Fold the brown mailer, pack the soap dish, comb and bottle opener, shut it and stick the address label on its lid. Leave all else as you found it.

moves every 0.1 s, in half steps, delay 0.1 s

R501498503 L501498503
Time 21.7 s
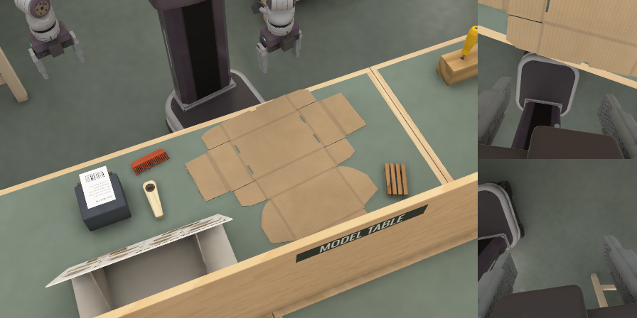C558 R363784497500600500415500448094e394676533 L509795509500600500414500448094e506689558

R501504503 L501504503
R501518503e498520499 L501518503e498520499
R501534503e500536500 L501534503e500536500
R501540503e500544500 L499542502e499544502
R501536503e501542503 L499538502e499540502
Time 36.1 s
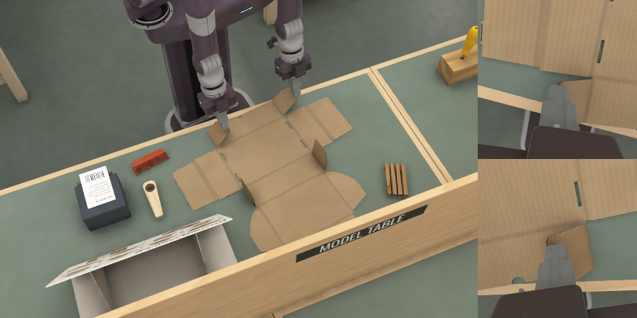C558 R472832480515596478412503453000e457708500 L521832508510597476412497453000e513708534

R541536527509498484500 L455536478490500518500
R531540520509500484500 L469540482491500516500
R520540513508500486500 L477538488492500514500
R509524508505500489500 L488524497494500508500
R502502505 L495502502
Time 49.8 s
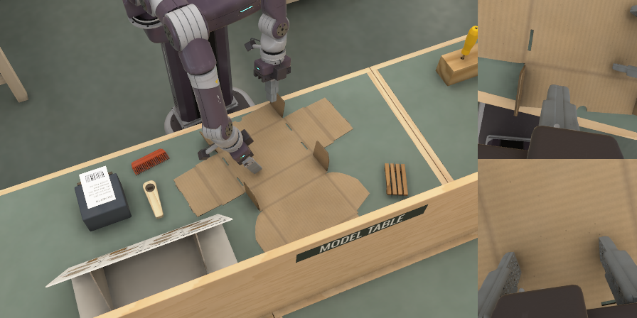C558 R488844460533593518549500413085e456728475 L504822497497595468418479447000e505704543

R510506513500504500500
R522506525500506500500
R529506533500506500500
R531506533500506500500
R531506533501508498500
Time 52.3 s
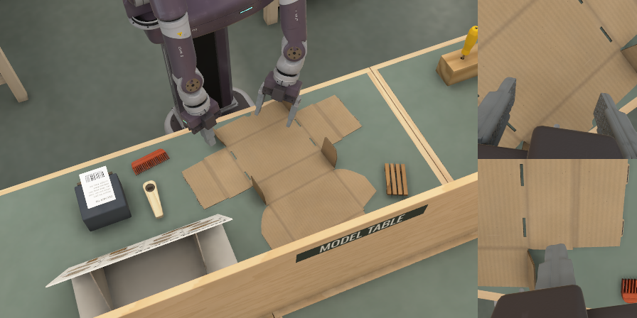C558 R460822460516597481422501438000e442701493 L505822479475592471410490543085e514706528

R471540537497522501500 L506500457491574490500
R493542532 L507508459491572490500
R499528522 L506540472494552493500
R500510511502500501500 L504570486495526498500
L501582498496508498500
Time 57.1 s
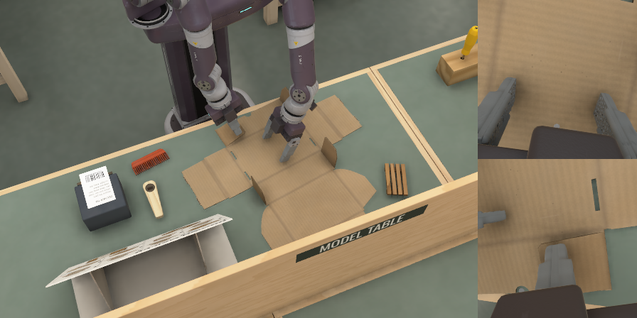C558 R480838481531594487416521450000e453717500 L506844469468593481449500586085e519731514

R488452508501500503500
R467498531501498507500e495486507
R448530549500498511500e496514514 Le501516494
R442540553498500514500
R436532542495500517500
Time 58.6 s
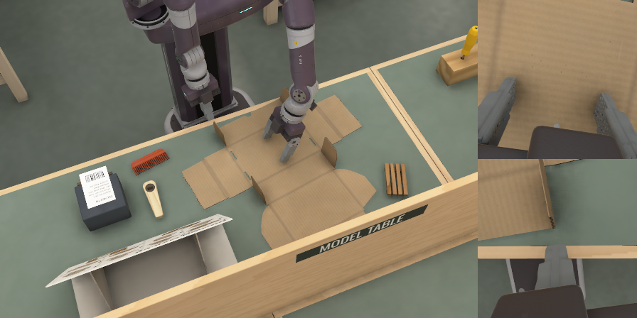C558 R459836491516597480414503449000e444712511 L506844469468593481449500586085e519731513

R515486476501500503500
R521474468505500504500
R526468461508500506500
R529466454508500508500
R530472452508500508500
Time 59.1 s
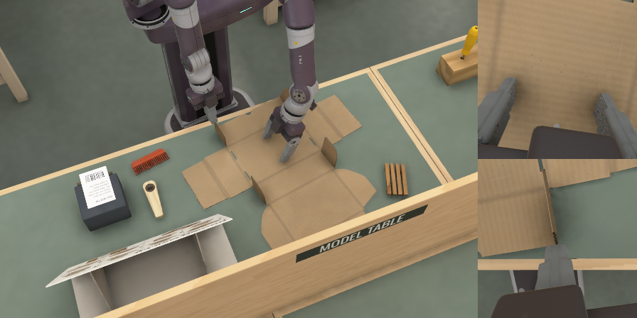C558 R462832485513598483414502449000e444709510 L506844469468593481449500586085e519731513

R529482454506500507500
R528490456505500504500
R524498460505500502500
R522506466505500502500
R517510470505498504500
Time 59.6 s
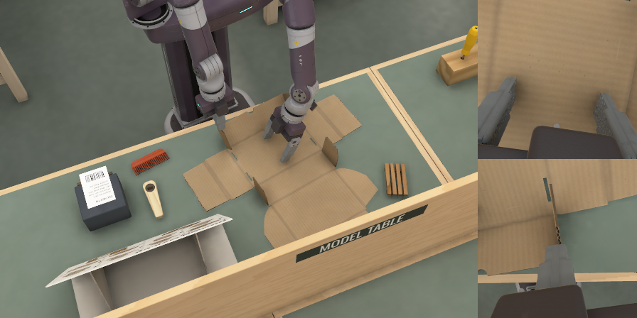C558 R469826475507599490414501449000e446707506 L506844469468593481449500586084e519731513

R513514475505498504500
R516520472507500505500
R523530462510500507500
R530526452510500507500
R532506446
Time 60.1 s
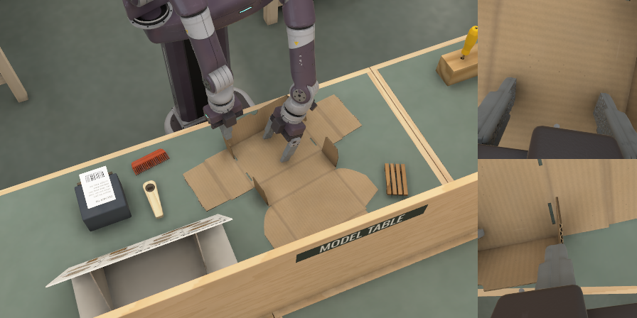C558 R474826466504600494414500449000e450711500 L506844469468593481449500586084e519731513

R539484436500500500500
R547468422495500496500
R551472418493500495500
R556486411492500494500
R557500409490500493500
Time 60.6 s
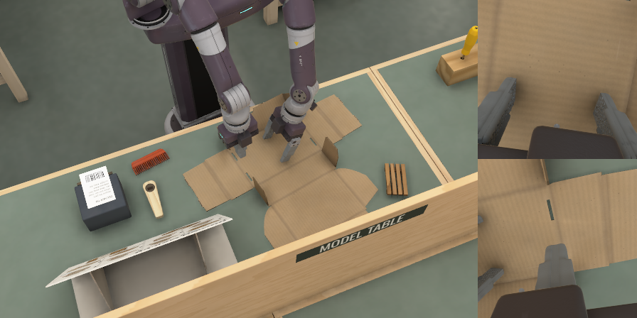C558 R484823448504600494414500449000e454717492 L506844469468593481449500586084e519731513

R559506406490500493500
R556512407490500493500
R555522410490500493500
R545540428
R528564456
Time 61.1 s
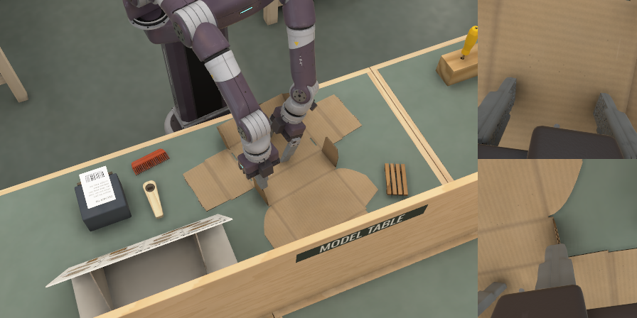C558 R499825424508599487414501449000e461735482 L506844469468593481449500586085e519731513

R508556486
R492516514
R483480530
R476468540
R471472546
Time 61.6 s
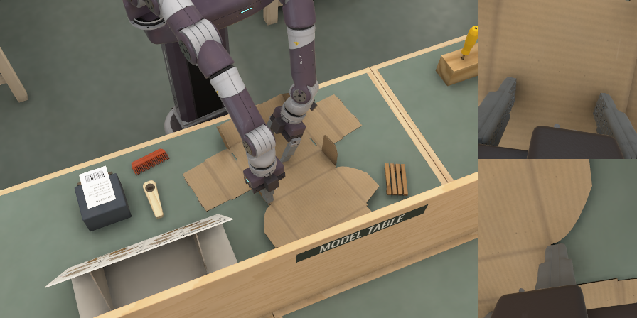C558 R501831421510598485414501449000e462742480 L506844469468593481449500586085e519731513

R467480551
R465490555504500502500
R465498555
R465506555
R465514555
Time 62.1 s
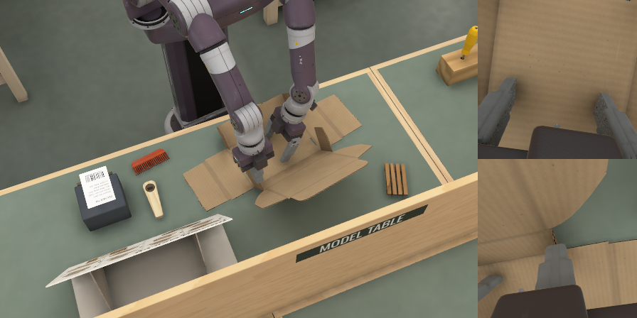C558 R494825432511598484414501449000e458726487 L506844469468593481449500586085e519731513

R469522550
R474526545
R478524536
R484518526
R491512516
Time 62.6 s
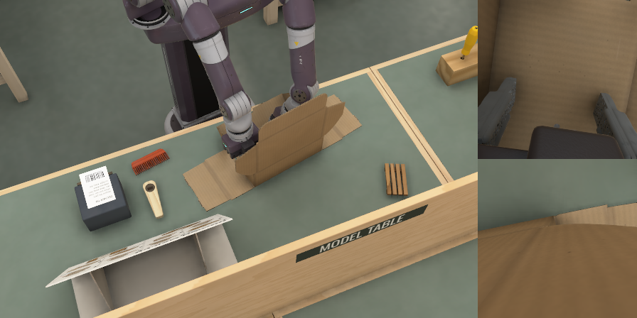C558 R487828444510598485414501449000e455721491 L506844469468593481449500586085e519731513

hold
hold
hold
L499476502500498500486
L502436501500492500500
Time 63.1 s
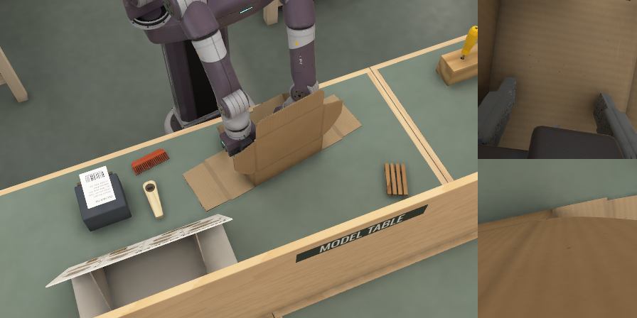C558 R486829445510598485414501449000e455721492 L506844469468593481449500586085e519731513

L510418507495466498500
L517432525493438495500
L523446536494422493500
L526452540495418491500
L527452542495418491500
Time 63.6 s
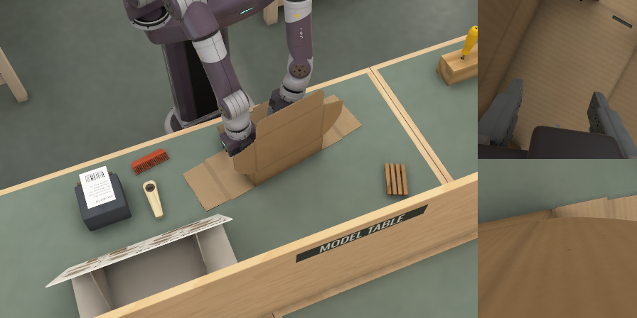C558 R486829445510598485414501449000e454720492 L510828472481593467420504560071e516713523

L526454544494420493500
L524472539488430497500
L522490534484444502500
L521500531481452503500
L518502528484460502500e486532562
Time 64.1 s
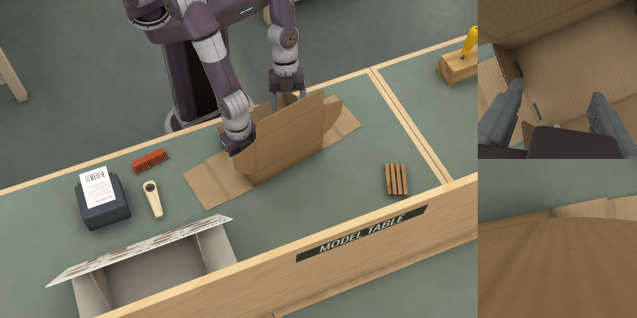C558 R486829445510598485414501449000e455720492 L517820482510589456400509497071e507712548

L516504524487468501500e492512527
L514502517488472501500e495498507
L512502516488472501500e496496498
L511500516487474501500
L510508517488474501500
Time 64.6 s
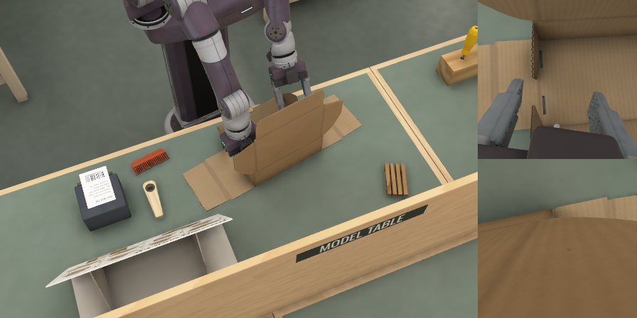C558 R486829445510598485414501449000e455720492 L522820488523583450406506466071e505715556

L512532518488474501500
L512560518488476501500
L506582511491484500500
L503590503
L504570495e506556452
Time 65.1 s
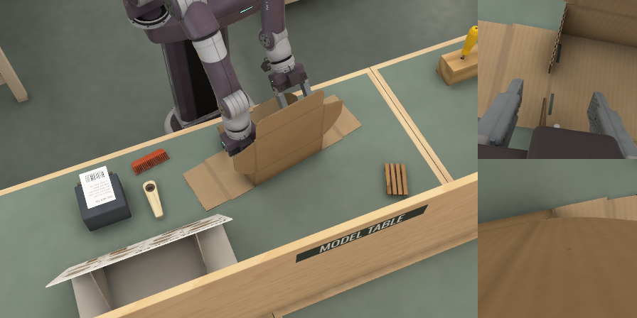C558 R486829445510598485414501449000e455720492 L525831491533579448415501447071e504722549

L507540488e509532460
L514514478e512514473
L523508468e516512479
L528510462
L528516460498500499500
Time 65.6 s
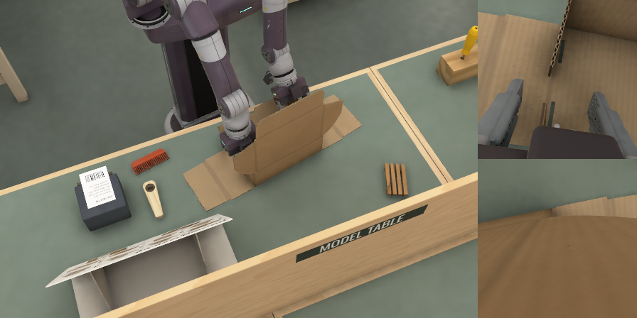C558 R486829446510598485414501449000e455721492 L527840487533579448415501447071e507729540

L528522460
L526526466
R499508502 L519528476
Re502506496 L513526486e504536500
Re502506495 L505520498e501530507
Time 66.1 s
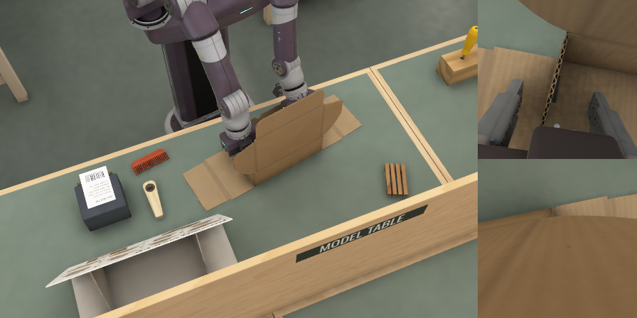C558 R486829446510598485414501449000e455720492 L534842477532580449415500447071e511733535

L499516506
hold
hold
L497512503496500498460
L496510498496500498460
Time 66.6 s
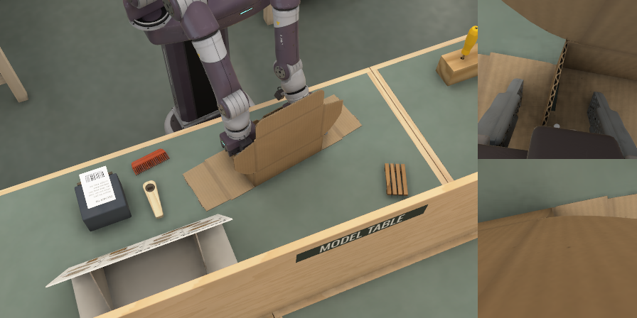C558 R486829446510598485414501449000e455720492 L534843475532580449415500447071e511735535

L497508497495500498460
L499508497495498496465
hold
hold
R500502500
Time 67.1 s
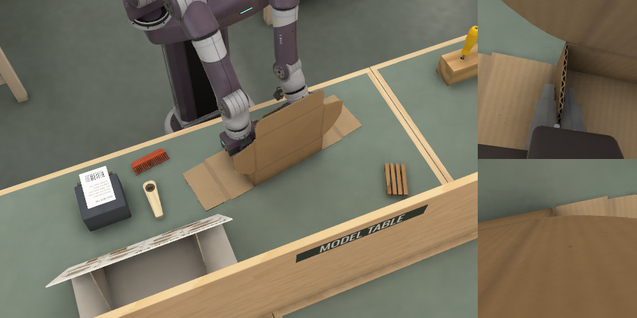C558 R486829446510598485414501449000e455720492 L534842475533579449416500446008e511735535

R497492497500500500500
R483474484496500498500
R465462470491500496500
R434484451481502494500
R406514441473502492500
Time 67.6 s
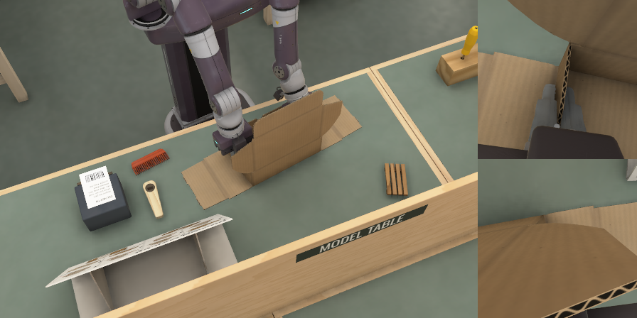C558 R480823441512597480414500449000e451717492 L534842475533579448416500446007e511735535

R389528440467504494500
R383530449464504497500
R382534470463496490500
R393536486465490480500
R445542480478490481500
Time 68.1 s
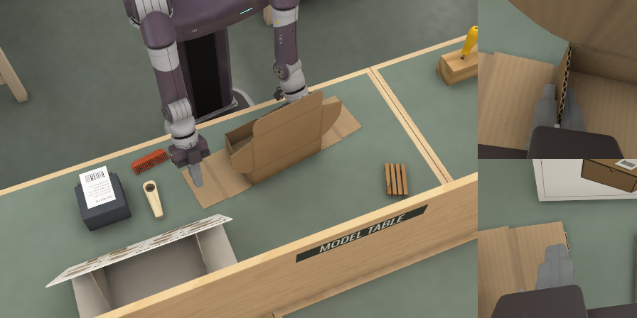C558 R451831430519586453414492450000e435719489 L534842475533579448416500446007e511735535

R496548465488494488500
R515546471494498493500
R512536488
R506522501
R505512502
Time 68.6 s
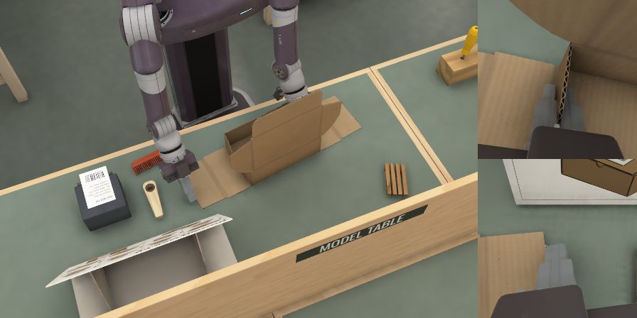C558 R449842425528580446415495447000e429731481 L534843475533579448415500447007e511735535

R504510502
R504508502
R504508502
R505508502
R511508505
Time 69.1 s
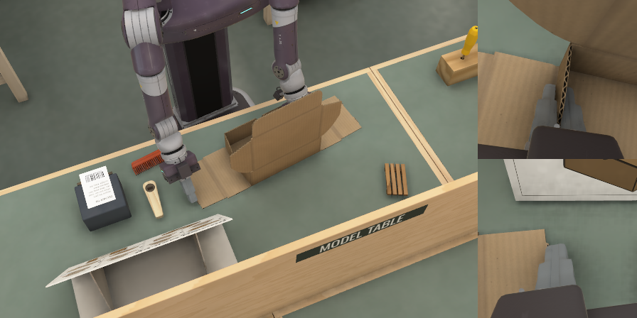C558 R449844425528579446415494448000e429734481 L534843475533579448415500447007e511735535

R514508508
R518508510
R520508513
hold
R517508512
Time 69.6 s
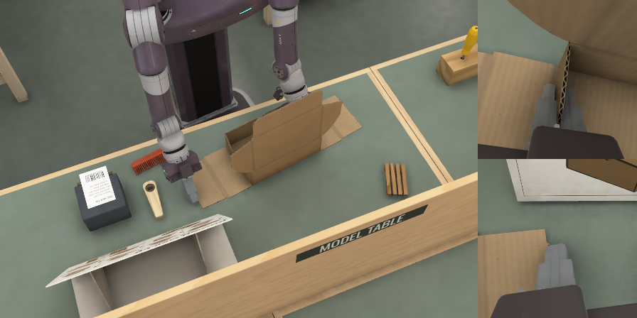C558 R450844426527579445415493449000e431734482 L534843475533579448416500446007e511735535

hold
hold
R508502517503500497500e499500508 Le497514497
R501496522503502497500
R499486522
R504476517503500497500
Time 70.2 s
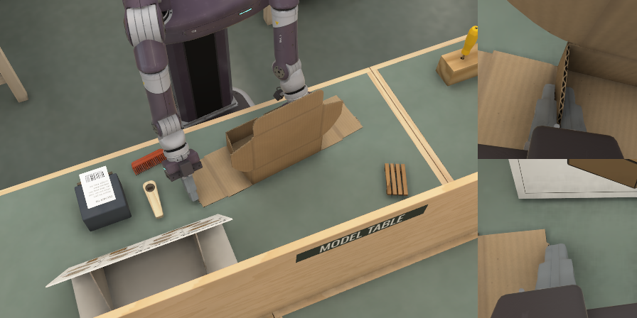C558 R450843427526579445414493450000e431733484 L534843475533579449416500446007e511735535

R509470515
R514466513
R522462514
R530460517503500499500
R543460526
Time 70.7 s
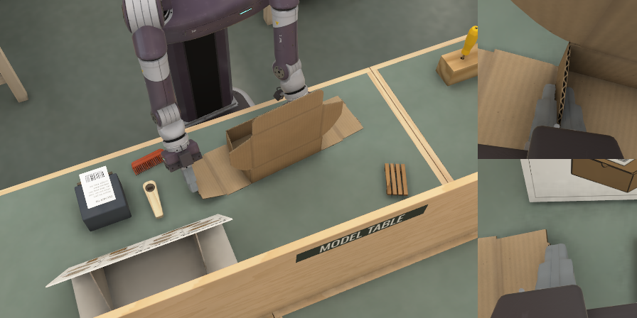C558 R451835430526579445414494450000e431725487 L534843475533579449416500446007e511735535

R553466534
R556484551
R552506566
R529534574
R501538562 L497514501
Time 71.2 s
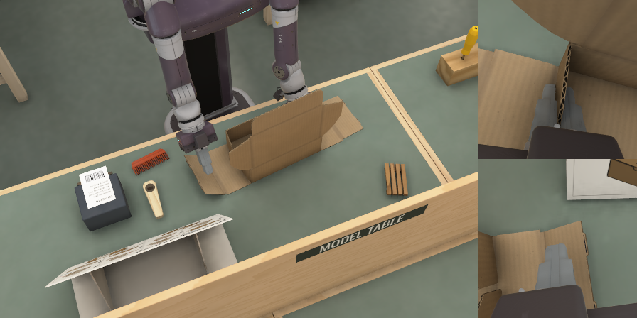C558 R462828440526580445413494450000e438718496 L534843475533579448416500446007e511735535

R474546545
R458548527
R458546510
R471540502
R487528501
